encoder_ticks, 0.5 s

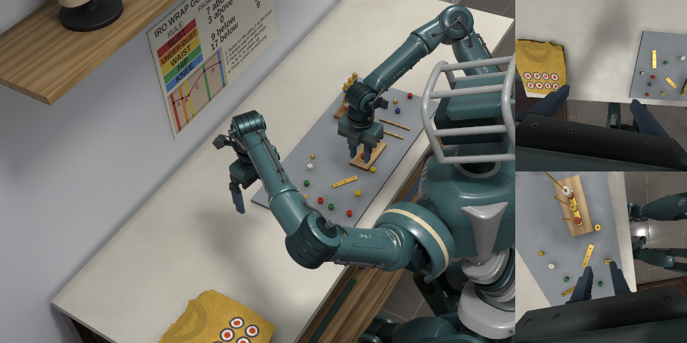R joints 131 15 -112 107 -54 72 -21, 362 -13 941, 1 -1 -100, -99 -16 -1, 31. L joints -15 130 34 95 131 -98 26, 390 342 1086, 0 0 -100, 0 -100 0, 110. Torso joints 264. Base. Camera -439 1055 2289, 52 -46 -72, -73 -68 -10
3535,2217,769,3266,1433,2868,1813,31,1883,3531,2437,3134,3534,927,2345,110,264,0,0,2048

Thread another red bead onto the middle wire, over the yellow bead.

3477,2010,777,3208,1406,2772,1948,31,1883,3531,2437,3134,3534,928,2346,110,264,0,0,2048
